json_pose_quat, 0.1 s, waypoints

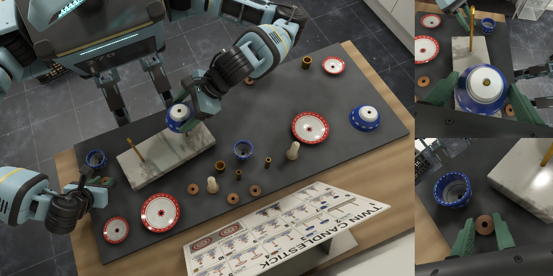R 468 -167 32, -55 31 -77, 49 87 0, 30. L 436 111 176, -12 -69 -71, -99 17 0, 81. Base. Camera 886 70 916, -43 9 -90, 37 92 -8
{"right": {"position": [0.468, -0.167, 0.032], "rotation": [0.326, -0.241, -0.910, -0.085], "gripper": 0.030}, "left": {"position": [0.436, 0.111, 0.176], "rotation": [0.289, 0.596, -0.707, 0.246], "gripper": 0.081}, "base": [0.000, 0.000, 0.000]}

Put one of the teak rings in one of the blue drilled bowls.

{"right": {"rotation": [0.329, -0.235, -0.911, -0.085], "gripper": 0.000}, "left": {"position": [0.436, 0.111, 0.137], "rotation": [0.291, 0.598, -0.705, 0.246], "gripper": 0.072}}
